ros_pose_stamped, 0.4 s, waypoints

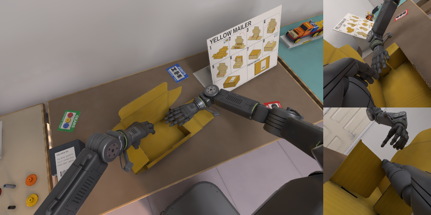R 469 -125 16, 0 63 -78, 9 77 63, 23, tips 39 89 63, 23 121 82, 3 129 85, -15 121 82, -33 103 72. L 457 53 152, 2 -10 -99, -17 98 -10, 66, tips 12 0 105, 18 -79 106, 3 -79 105, -10 -79 102, -23 -78 91. Base. Camera 245 107 793, 39 -25 -89, -58 -81 -3
right_pose: {position: {x: 0.4693, y: -0.1253, z: 0.0156}, orientation: {x: -0.045, y: -0.941, z: -0.334, w: 0.015}}
right_gripper: {position: 0.0230}
right_thumb: {thumb_x: 0.0388, thumb_y: 0.0893, thumb_z: 0.0626}
right_index: {index_x: 0.0228, index_y: 0.1206, index_z: 0.0816}
right_middle: {middle_x: 0.0032, middle_y: 0.1291, middle_z: 0.0853}
right_ring: {ring_x: -0.0146, ring_y: 0.1214, ring_z: 0.0818}
right_little: {little_x: -0.0332, little_y: 0.1026, little_z: 0.0720}
left_pose: {position: {x: 0.4571, y: 0.0532, z: 0.1520}, orientation: {x: -0.087, y: 0.995, z: -0.052, w: 0.003}}
left_gripper: {position: 0.0656}
left_thumb: {thumb_x: 0.0123, thumb_y: -0.0004, thumb_z: 0.1047}
left_index: {index_x: 0.0178, index_y: -0.0786, index_z: 0.1056}
left_middle: {middle_x: 0.0032, middle_y: -0.0785, middle_z: 0.1052}
left_ring: {ring_x: -0.0101, ring_y: -0.0790, ring_z: 0.1022}
left_little: {little_x: -0.0228, little_y: -0.0775, little_z: 0.0907}
base: {forward: 0.0000, left: 0.0000, turn_left: 0.000}

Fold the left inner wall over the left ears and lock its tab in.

right_pose: {position: {x: 0.4675, y: -0.1245, z: 0.0063}, orientation: {x: -0.048, y: -0.943, z: -0.329, w: 0.024}}
right_gripper: {position: 0.0263}
right_thumb: {thumb_x: 0.0444, thumb_y: 0.0859, thumb_z: 0.0659}
right_index: {index_x: 0.0228, index_y: 0.1209, index_z: 0.0818}
right_ring: {ring_x: -0.0145, ring_y: 0.1214, ring_z: 0.0825}
right_little: {little_x: -0.0345, little_y: 0.0964, little_z: 0.0779}
left_pose: {position: {x: 0.4570, y: 0.0904, z: 0.1426}, orientation: {x: -0.063, y: 0.977, z: -0.205, w: -0.004}}
left_gripper: {position: 0.0659}
left_thumb: {thumb_x: 0.0124, thumb_y: 0.0000, thumb_z: 0.1049}
left_index: {index_x: 0.0177, index_y: -0.0787, index_z: 0.1055}
left_middle: {middle_x: 0.0032, middle_y: -0.0787, middle_z: 0.1052}
left_ring: {ring_x: -0.0100, ring_y: -0.0792, ring_z: 0.1022}
left_little: {little_x: -0.0237, little_y: -0.0802, little_z: 0.0896}
base: {forward: 0.0000, left: 0.0001, turn_left: 0.000}
